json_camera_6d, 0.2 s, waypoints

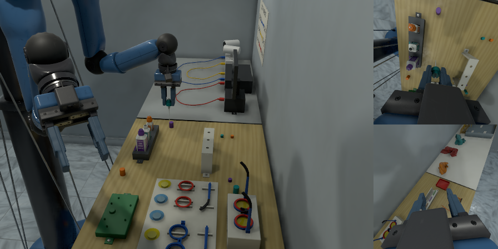R -171 54 557, 42 85 -32, -86 25 -45, 54. L -69 -88 1286, 0 87 49, 99 6 -10, 23. Base. Camera 766, 0 -87 -49
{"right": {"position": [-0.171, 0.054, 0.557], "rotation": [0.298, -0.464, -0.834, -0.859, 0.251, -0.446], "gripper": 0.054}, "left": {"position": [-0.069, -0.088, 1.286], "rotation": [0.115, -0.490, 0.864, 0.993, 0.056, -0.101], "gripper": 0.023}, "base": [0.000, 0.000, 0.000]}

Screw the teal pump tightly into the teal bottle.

{"right": {"position": [-0.171, 0.054, 0.558], "rotation": [0.298, -0.464, -0.834, -0.859, 0.251, -0.446], "gripper": 0.054}, "left": {"position": [-0.111, -0.094, 1.294], "rotation": [-0.323, -0.466, 0.823, 0.946, -0.161, 0.281], "gripper": 0.014}, "base": [0.000, 0.000, 0.000]}
